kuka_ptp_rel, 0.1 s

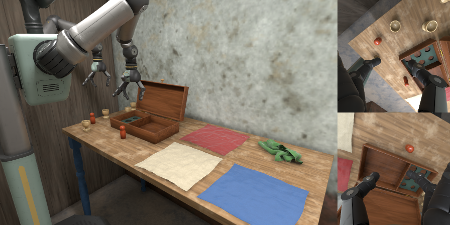R joints 131 27 -123 124 -59 23 57, 427 -119 240, 0 0 -100, -59 81 0, 56, tips 0 -40 145, 23 103 129, 0 34 146, -23 103 129. L joints 140 50 -130 133 -70 23 -41, 401 254 259, 0 0 -100, 90 -44 0, 57, tips 0 40 145, 23 -103 129, 0 -35 147, -23 -103 129. Torso joints 791. Base. Camera -109 -1090 520, 59 74 -32, 78 -63 -2

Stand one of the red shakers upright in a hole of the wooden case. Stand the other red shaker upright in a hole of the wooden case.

R: PTP_REL {A1 -0.66, A2 -1.49, A3 0.45, A4 1.28, A5 0.89, A6 -1.25, A7 0.59}
R: GRIP(56.1)
L: PTP_REL {A1 -0.39, A2 1.32, A3 -0.40, A4 1.48, A5 -0.05, A6 -1.37, A7 4.00}
L: GRIP(56.1)
